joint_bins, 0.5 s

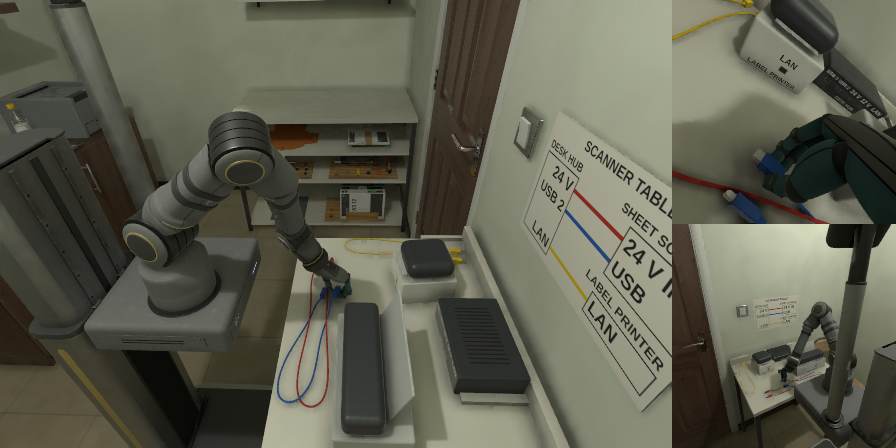R joints 16 42 41 139 55 -43 -32, 375 126 809, -7 11 -99, 97 -24 -10, 12, tips 13 27 104, 20 52 105, 5 51 105. Torso joints 579. Base. Camera 418 -511 1494, -5 81 -59, 100 4 -2

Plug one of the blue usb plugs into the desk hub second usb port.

134 114 136 132 142 135 119 0 128 128 128 128 128 128 128 128 128 128 128 128 128
